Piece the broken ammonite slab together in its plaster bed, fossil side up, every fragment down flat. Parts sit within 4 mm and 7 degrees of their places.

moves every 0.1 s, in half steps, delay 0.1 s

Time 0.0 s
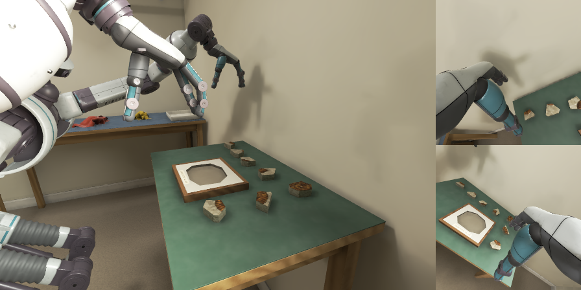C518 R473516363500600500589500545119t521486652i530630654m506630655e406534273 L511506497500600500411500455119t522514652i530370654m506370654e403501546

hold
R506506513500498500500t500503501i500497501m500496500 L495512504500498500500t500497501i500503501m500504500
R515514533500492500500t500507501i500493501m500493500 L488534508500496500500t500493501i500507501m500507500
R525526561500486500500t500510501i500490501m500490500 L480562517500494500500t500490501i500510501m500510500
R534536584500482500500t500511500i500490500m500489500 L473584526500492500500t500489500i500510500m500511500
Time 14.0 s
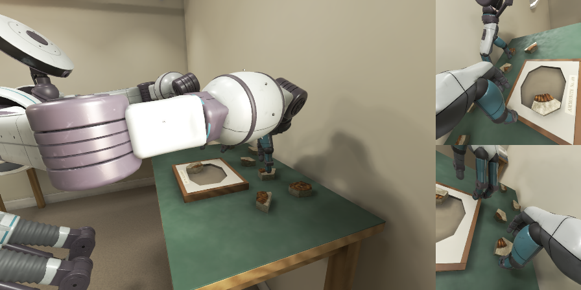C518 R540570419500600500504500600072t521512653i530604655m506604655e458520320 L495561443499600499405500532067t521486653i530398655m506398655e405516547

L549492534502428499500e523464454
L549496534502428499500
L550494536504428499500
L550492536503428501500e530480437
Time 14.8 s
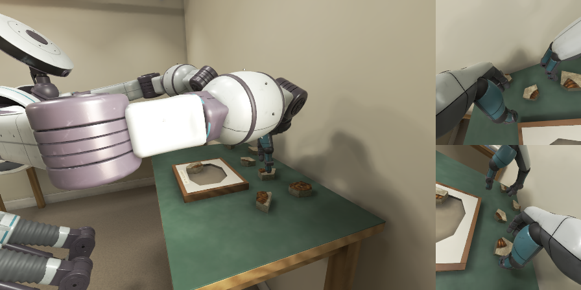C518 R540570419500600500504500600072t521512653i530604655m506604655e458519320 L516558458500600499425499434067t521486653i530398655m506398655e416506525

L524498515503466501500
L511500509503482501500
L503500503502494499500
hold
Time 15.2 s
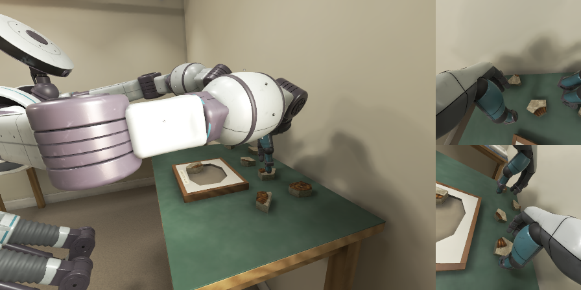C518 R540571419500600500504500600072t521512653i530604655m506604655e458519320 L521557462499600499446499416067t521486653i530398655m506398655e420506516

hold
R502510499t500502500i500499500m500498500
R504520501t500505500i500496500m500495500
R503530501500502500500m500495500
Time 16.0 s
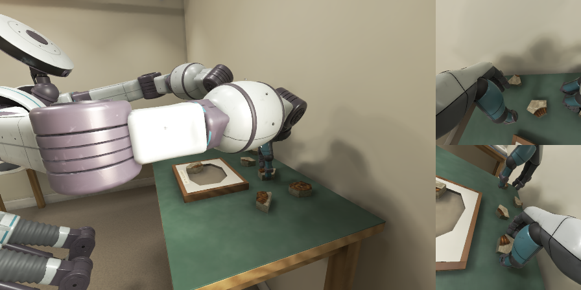C518 R540577419500600500505500600060t522518653i530599655m506597655e458521320 L521557462500600500446500416067t521486653i530398655m506398655e420506516

Rt500504500i500494500m500495500
Rt500504500i500494500m500495500
Rt500501500i500499500m500499500
Rt500505499i500497499m500499499
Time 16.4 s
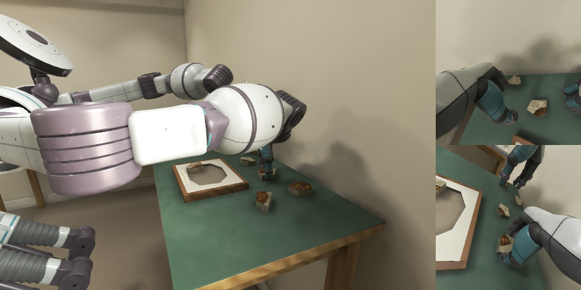C518 R540578419500600500505500600052t522520653i530593655m506592655e458522320 L521557462500600500446500416067t521486653i530398655m506398655e420506516

Rt500510499i500495499m500498499
Rt500511499i500494499
Rt500511499i500493499m500496499
Ri500492499m500495499
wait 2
R500480500
R500460500
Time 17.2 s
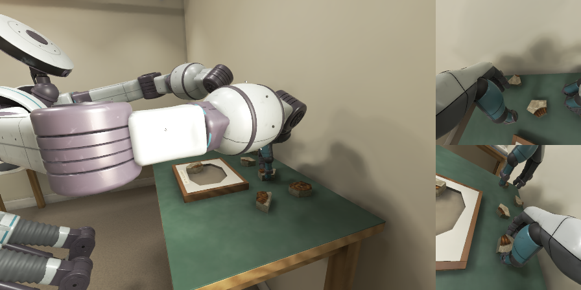C518 R540578419500600500505500600051t521522653i530593655m506592654e458522320 L521557462500600500446500416067t521486653i530398655m506398655e420506516

R493438498500502500500
R481434494500508500500e488482483
R451452485500526500500t501512498m500496499e460492444
R418480475500542500500
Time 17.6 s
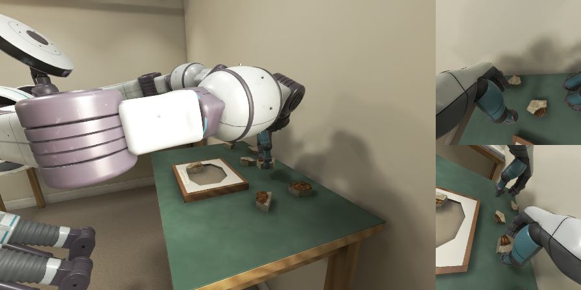C518 R539567418500600500507500600051t521522653i530593655m506592654e457518318 L521557462500600500446500416067t521486653i530398655m506398655e420506516

R399494468500552500500
R394496468502552499500
R396498471502552499500
R398500471501552502500
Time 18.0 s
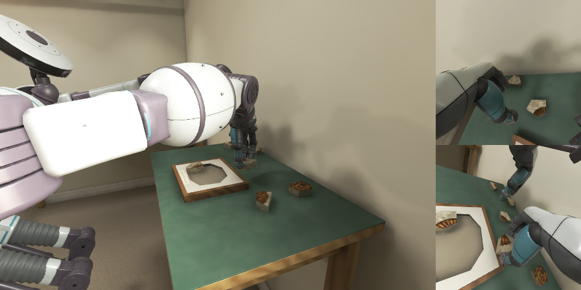C518 R517565411501600500544500590050t521522653i530593655m506592654e442518299 L521557462500600500446500416067t521486653i530398655m506398655e420507516

R398500471501554502500
R398500471501552502500
R405504473501548502500
R418510476501542502500
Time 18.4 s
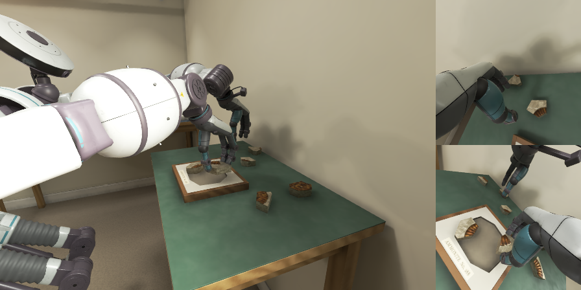C518 R496565405501600500574499567050t522522653i530593655m506592654e427523286 L521557462500600500446500416067t521486653i530398655m506398655e420507516

R451522487500526500500
R482532496498510501500
R498526501499502503500
hold
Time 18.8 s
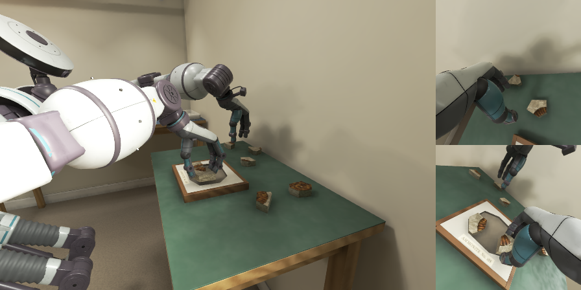C518 R487570403501600500584499554050t522522653i530593655m506592654e421527281 L521557462500600500446500416067t521486653i530398655m506398655e420507516

hold
hold
hold
hold
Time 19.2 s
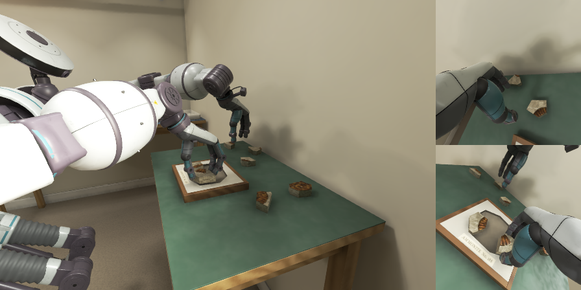C518 R487570403500600500584500554050t522522653i530593655m506592654e421527281 L521557462500600500446500416067t521486653i530398655m506398655e420507516

R501500504
R500502506
R500508506
R501512502
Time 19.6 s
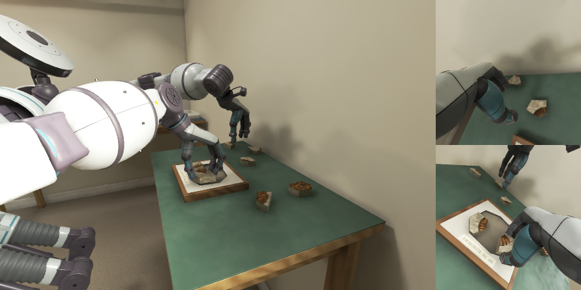C518 R487571403500600500584500554050t522522653i530593655m506592654e421527282 L521557462500600500446500416067t521486653i530398655m506398655e420507516

R499514496
R497514492
hold
hold
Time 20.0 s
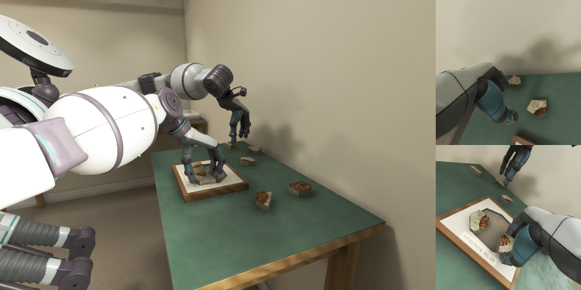C518 R487574403500600500584500554050t522522653i530593655m506592654e421527281 L521557462500600500446500416067t521486653i530398655m506398655e420507516

hold
R499502498t501505500i500496500m500498500 L508510480t500499500
Rt500501500i500499500m500499500 L518522460t500496500i500503500m500502500e515506457
R501502497t500499500i500501500m500501500 L528536438t500499500i500501500
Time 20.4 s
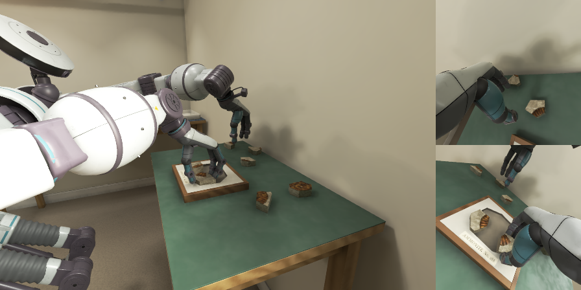C518 R487574403500600500584500554051t522522653i530594655m506593655e421527281 L521558461500600500446500416067t521486653i530398655m506398655e420507515

L532542432t500498500i500501500
Rt499499500i500501500m500501500 L523548450t500501500i500501500
R500498500t499498500m500501500 L510544478t501500500
R498482501t499494500i500505500m500505500 L501526497t501500500
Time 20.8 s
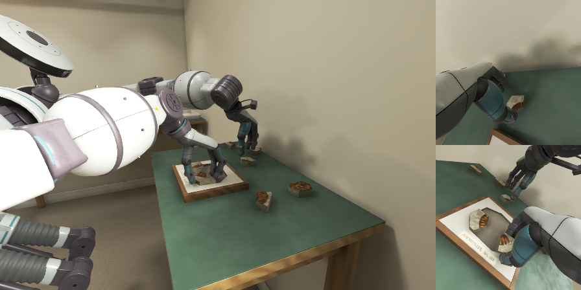C518 R487574403500600500584500554053t522521653i530596655m506594655e421528281 L527566449499600500446500416063t521484653i530400655m506400655e425512501

R500464500500496500500t499492500i500507500m500508500 Lt500500499
R509458495500482500500t500494500i500505500 Lt499500500
R521466487500466500500t500498500m500503500 L499500498
R535480478500450500500
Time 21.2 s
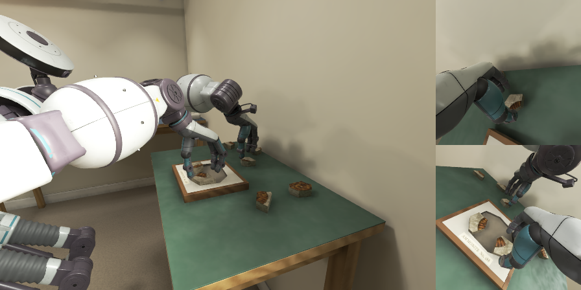C518 R488567402500600500579500561068t521514653i530602655m506602655e421527281 L527569449500600500446500416063t521484653i530400655m506400655e425514501

R542494474501436502500
R545500470501430502500
R545500470500430500500
R545500470500430500500e535488524 Le499500498
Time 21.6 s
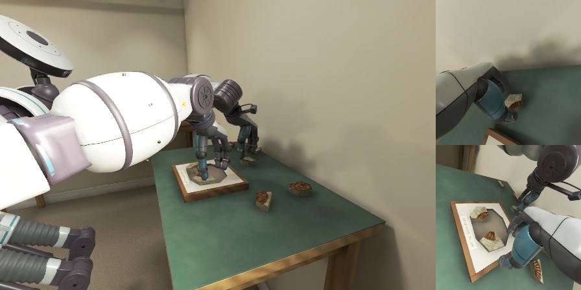C518 R496566396500600500544500590067t521514653i530602655m506602655e420527281 L527570449500600500446500416063t521484653i530400655m506400655e425514501

R547500472500428500500e549484532
R547502472500426500500e556480542
R547500472498426501500e563476551
R547500470498426501500e568478558
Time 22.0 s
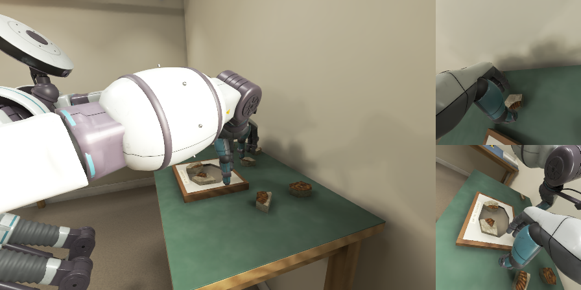C518 R506566390501600501493499600067t521514653i530602655m506602655e429524287 L527570449500600500446500416063t521484653i530400655m506400655e425514501

R547500470498426501500e570478565
R547502470496426501500e570478572
R547502470496426501500e569484576
R547500472496426499500
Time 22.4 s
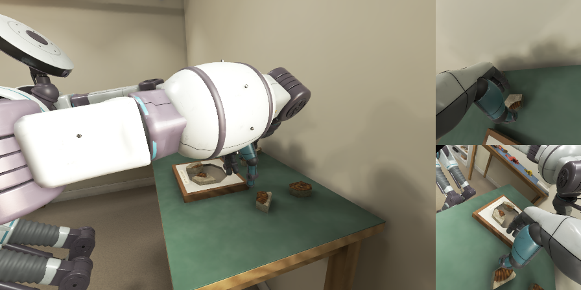C518 R516566384500600502444498582067t521514653i530602655m506602655e442519300 L527570449500600500446500416063t521484653i530400655m506400655e425514501

R547502472496426499500
R546500472496428499500
R542504474494434500500
R529516480494452500500e531482555
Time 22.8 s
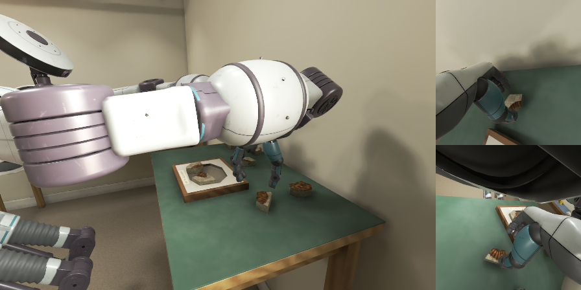C518 R526566378500600503410498543067t521514653i530602655m506602655e455516316 L527570449500600500446500416063t521484653i530400655m506400655e425514501

R513530489494476500500e514482529
R504526494495492497500e503486509
hold
hold
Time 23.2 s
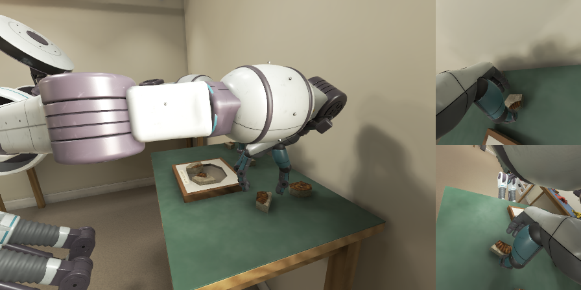C518 R529570376500600501404500528067t521514653i530602655m506602655e459514323 L527570449500600500446500416063t521484653i530400655m506400655e425514501

hold
R500502500 L500510500t500499500i500501500m500501500
L501520497t500495500i500505500m500505500
L501528497e501506497
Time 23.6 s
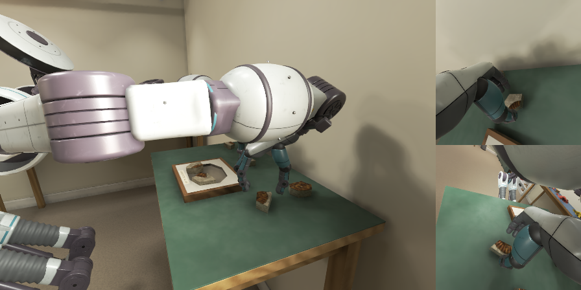C518 R529570376500600500404500528067t521514653i530602655m506602655e459513323 L527571449500600500446500416062t521483653i530401655m506401655e425514501

L502528499t500495500i500505500m500505500e500508500
L500522500t500496500i500505500m500505500
L500518500t500496500i500505500m500505500
Lt500496500i500505500m500505500
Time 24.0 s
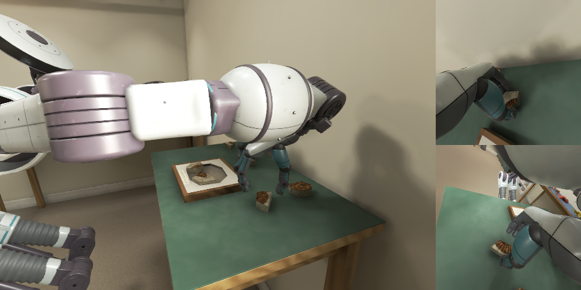C518 R529570376500600500404500528067t521514653i530602655m506602655e459513323 L528576448500600500446500416050t521478653i530408655m506407655e425517501

Lt500496500i500505500m500505500
L499500498t500496500i500506500m500506500
Lt500499500i500501500m500501500
Lt500495499i500502499m500501499
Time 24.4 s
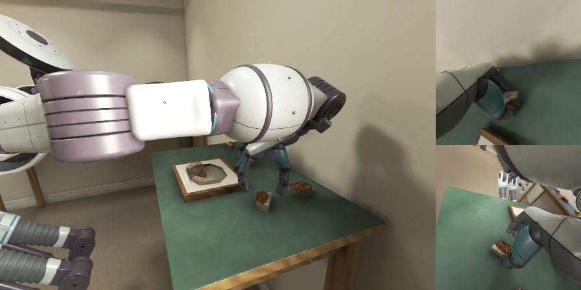C518 R529570376500600500404500528067t521514653i530602655m506602655e459513323 L528577448500600500446500416043t521476654i530413655m506412655e426517501

Lt501490498i500504499m500502499
Lt501488498i500506499m500503499
Lt501490498
Lt500489498i500508498m500505498
hold
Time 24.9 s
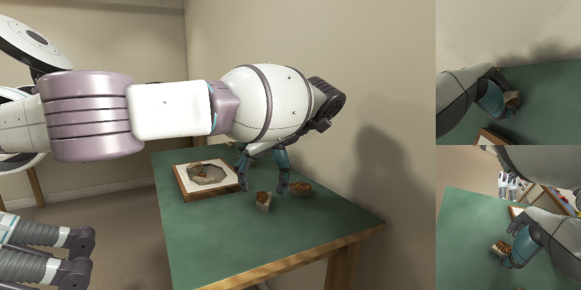C518 R529570376500600500404500528067t521514653i530602655m506602655e459513323 L528577448500600500446500416041t522474653i530412655m506411655e426517501

Lm500505499
hold
L500496500
L500480500
L498460501
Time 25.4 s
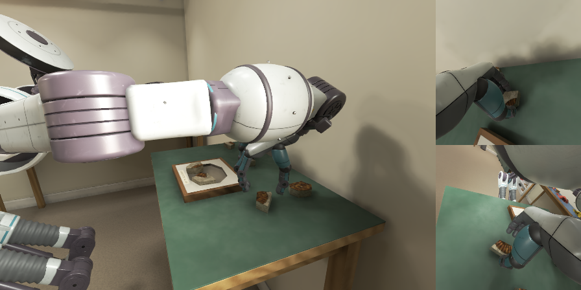C518 R529570376500600500404500528067t521514653i530602655m506602655e459513323 L528577448500600500446500416041t521474653i530413654m505412655e426517501

L491440499500498500500
L479430492500494500500e495458497
L446450476500486500500e493466504
L414478463501480502500e493480511
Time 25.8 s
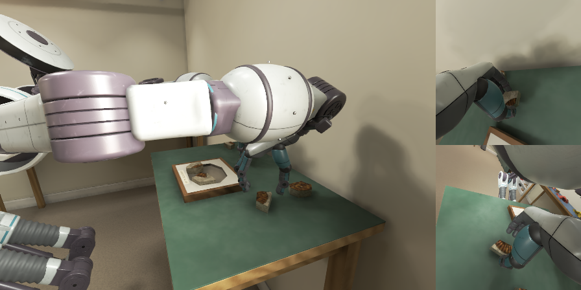C518 R529571376500600500404500528067t521514653i530602655m506602655e459513323 L526566448500600500447500415041t521474653i530413654m505412655e425512501

L397498456501476502500e497496509
L394500455501476502500e495480504
Re500500500 L397502456501476502500e496470493
L406500459501478504500e494462487
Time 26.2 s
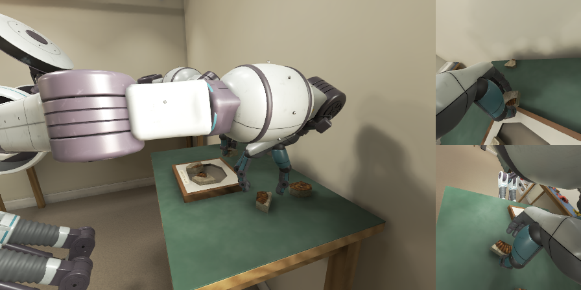C518 R529571376500600500404500528067t521514653i530602655m506602655e459513323 L506563439501600500461500408041t521474653i530413654m505412655e424508503

L430506468499484504500e494464487
L456510481499488504500e496476489
L480510492
L495506497501498502500
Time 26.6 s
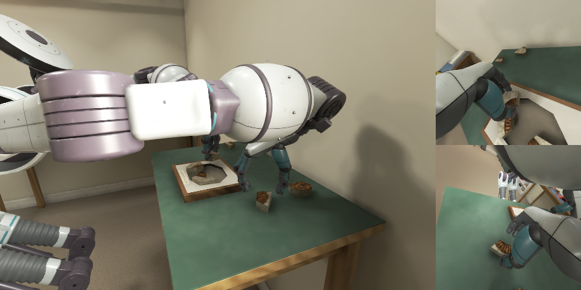C518 R529570376500600500404500528067t521514653i530602655m506602655e459513323 L491564432501600500473500404041t521474653i530413654m505412655e422501502

L500500500
hold
hold
hold
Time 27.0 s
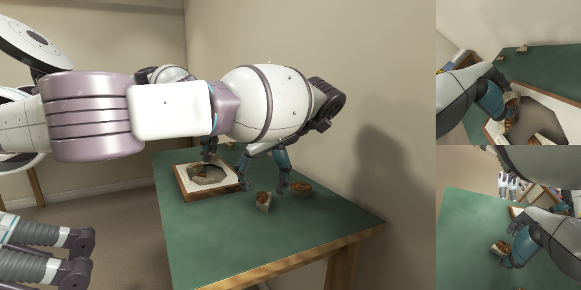C518 R529570376500600500404500528067t521514653i530602655m506602655e459513323 L490565432500600500474500404041t521474653i530413654m505412655e423501501

R504510499t500504500i500497500m500496500 L501504497501500502500
R505520496t500506500i500496500m500495500 L504508494
R505530496i500495500m500495500 L503514495
R504530499t500504500i500495500m500494500 L501518497
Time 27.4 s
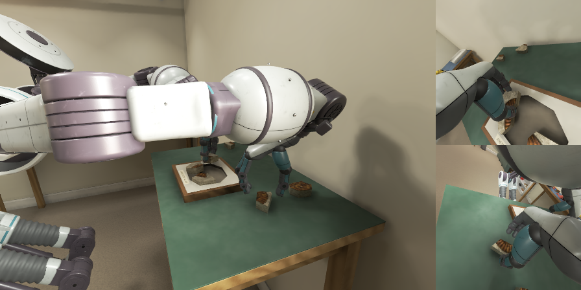C518 R529572376500600500404500528062t521517653i530599655m506599655e459514324 L491566432499600500474500404041t521474653i530413654m505412655e423502500

R501524502500502500500t500504500i500494500m500494500 L500520500
R498516501i500494500m500494500 L500518500
R497510499500500500500t500504500i500493500m500494500 L500514500
Rt500504500i500493500m500494500 L500512500
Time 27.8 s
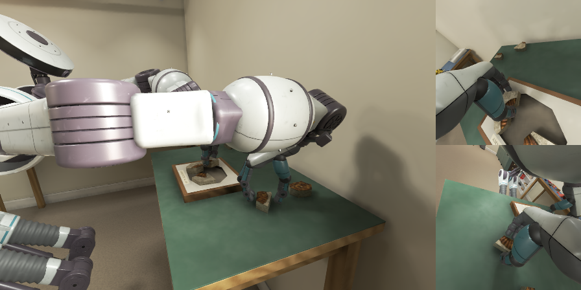C518 R530578376500600500404500529050t522522653i530593655m506592655e459515324 L491570431499600500474500404041t521474653i530413654m505412655e424504500

R500500500t500504500i500493500m500494500 L499510504
Rt500504500i500493500m500494500 L496508508
Rt500504500i500493499m500499499 L498504507
Rt500504500i500493499
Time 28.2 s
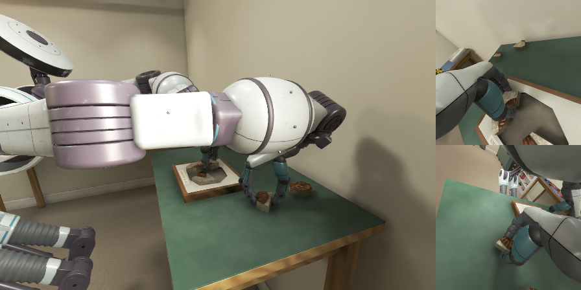C518 R530578376500600500404500528038t522526653i530584655m506585655e459516324 L491572432499600500474500404041t521474653i530413654m505412655e424505501

Rt499500500i500498500m500499500
Rt500504499i500497499m500497500
Rt501508498i500494498m500495499
Rt501511498i500493498m500496499
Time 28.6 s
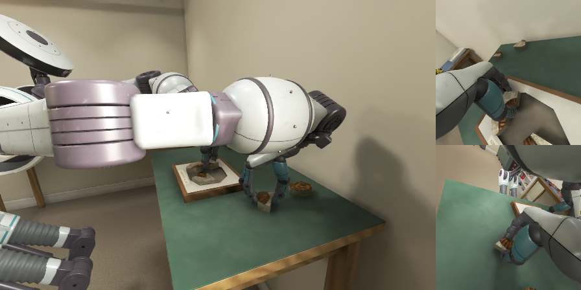C518 R530578376500600500404500528035t521527653i530581655m506583655e459516324 L491572432500600500474500404041t521474653i530413654m505412655e424506501

hold
Rt501511498i500493498m500496499
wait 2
R500480500 L500502500t500494499i500503499m501502499
R500458500 Lt500499500i500501500m500501500
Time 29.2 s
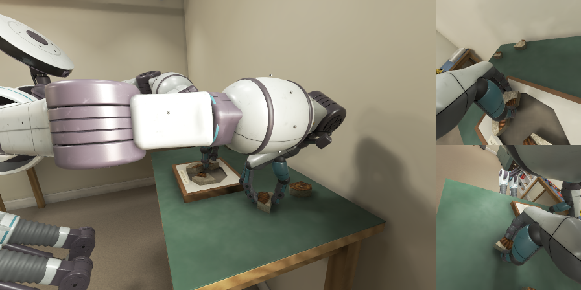C518 R530578376500600500404500528032t521529653i530580654m506582654e459516324 L491572432499600500474500404041t521474653i530413654m505412655e424506501

R495438504500506500500 Lt500501500i500499500m500499500
R489432510500516500500 L498500501
R473452520500538500500 Lt500501500i500499500m500499500
R458480531500558500500 L500496500i500498500m500498500
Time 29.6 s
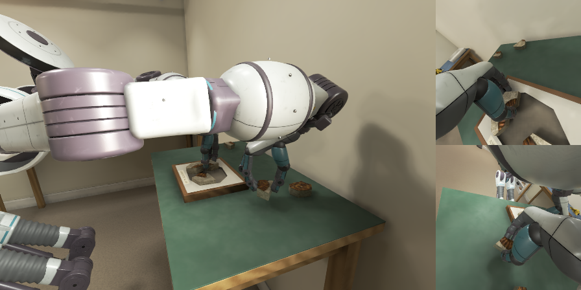C518 R529567377500600500406500533032t521529653i530580654m506582654e458512323 L491573432499600500474500404044t521476653i530412654m505411655e424506501

R449500536502570499500 L500480500t500504500i500494500m500494500
R447500538502572499500e444522420 L503464501500504500500t500508500i500490500m500491500e493474504
R446500539503572501500 L513458515500518500500t500510500i500489500m500489500
R446498541504572501500 L529466530500536500500t500511500i500489500m500489500
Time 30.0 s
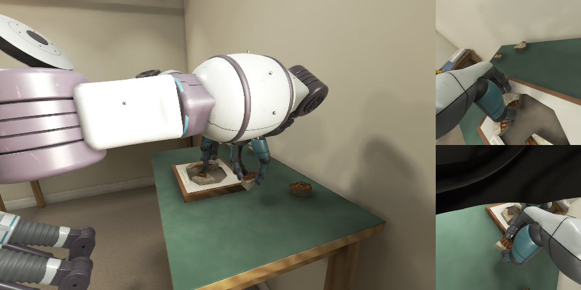C518 R519565384501600498430502572032t521529653i530580654m506582654e449513308 L491569433499600500473500404054t521480653i530406654m505406655e423504501

R448500540504572499500 L545482548498556501500t500511500i500489500m500489500
R448500540504572499500 L555492558497570499500t500507500i500491500m500492500
R448502540504572499500 L561498564497578499500e471526604
R448500540504574499500 L561500564497578499500e469540605
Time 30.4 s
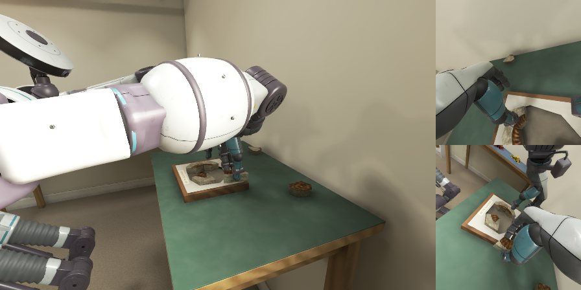C518 R508565392500600498475502597032t521529653i530580654m506582654e436517294 L499564441499600501440500420080t521493653i530393654m505392655e419500514

R448500540504574499500 L561502564497578499500e467540597
R448500540504572499500 L563500563497578497500e466536587
R449500538504568499500 L561500562497574497500e466536576
R451498537502566499500 L558502561497572497500e472538562
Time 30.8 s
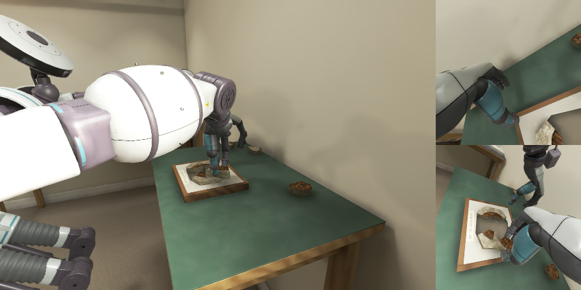C518 R499565399500600499521501598032t521529653i530580654m506582654e426522285 L510564453498600501409499458082t521494653i530390654m505391655e413507533

R454500534502564499500 L555504558497570497500e478544549
R457500535501562497500t502511498 L554500556497566497500e486546534
R460500532502558499500 L554502554497562497500e499548515
R461498530502554499500 L552500550497560497500
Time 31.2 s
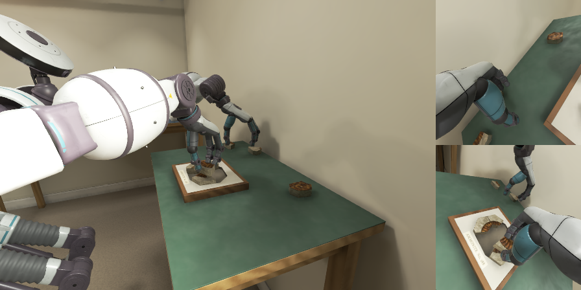C518 R488565407500600500568500574032t521529653i530580654m506582654e424523283 L523564466499600501401499515083t521494653i530390654m505391655e408515542

R465500527500550500500 L550502549497560499500
R473504521500538500500 L550502549497560499500
R482508516500526500500 L550502549499560498500
R490510508500514500500 L540514539499548498500
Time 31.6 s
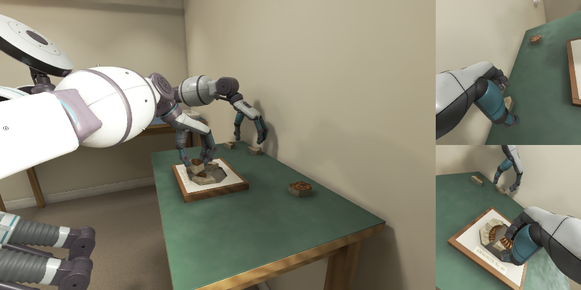C518 R480565413500600500589500546032t522529653i530580654m506582654e429519288 L534564477499600500417500556083t521494653i530390654m505391655e412525538

L523528520502530499500
L509530508502514499500
L501516504
hold
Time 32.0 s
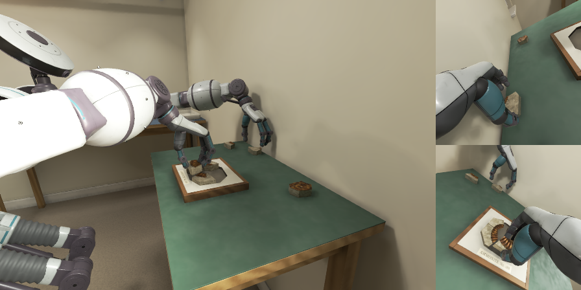C518 R479567414500600500591500540032t522529653i530580654m506582654e430518289 L540569482499600499434500575083t521494653i530390654m505391655e417530529

hold
hold
R497500503 L497510499t501496500i500505500m501504500e496498508
R494502506 L496520501t501495500i500506500m501505500
